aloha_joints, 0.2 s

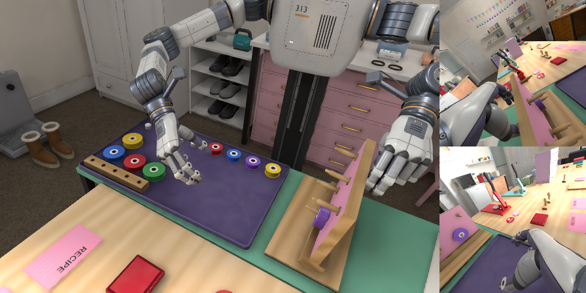R joints 59 43 -62 81 99 -45 26, 636 -111 100, -22 73 -65, 97 22 -9, 78, tips 15 0 124, 24 93 126, 6 93 125, -10 40 66, -21 39 59. L joints 110 63 -119 119 40 -43 81, 587 237 162, 28 -16 -95, -96 4 -29, 46, tips 15 -16 124, 24 -78 126, 7 -77 125, -10 -40 66, -21 -39 59. Torso joints 645. Base. Camera 1086 122 535, -73 -31 -60, -43 90 6
[1.917, 1.108, -2.084, 2.073, 0.694, -0.756, 1.414, 0.48, 0.015, -0.016, 0.124, 0.024, -0.078, 0.126, 0.007, -0.077, 0.125, -0.010, -0.040, 0.066, -0.021, -0.039, 0.059, 1.027, 0.744, -1.075, 1.420, 1.736, -0.788, 0.461, 0.82, 0.015, 0.000, 0.124, 0.024, 0.093, 0.126, 0.006, 0.093, 0.125, -0.010, 0.040, 0.066, -0.021, 0.039, 0.059, 0.645, 0.000, 0.000, 0.000]

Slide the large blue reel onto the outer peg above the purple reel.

[1.918, 1.107, -2.084, 2.073, 0.695, -0.757, 1.413, 0.48, 0.015, -0.015, 0.125, 0.024, -0.077, 0.125, 0.007, -0.077, 0.125, -0.010, -0.040, 0.066, -0.021, -0.039, 0.059, 1.048, 0.783, -1.050, 1.376, 1.776, -0.895, 0.239, 0.82, 0.015, 0.000, 0.124, 0.024, 0.094, 0.125, 0.006, 0.094, 0.125, -0.010, 0.040, 0.066, -0.021, 0.040, 0.060, 0.645, 0.000, 0.000, 0.000]
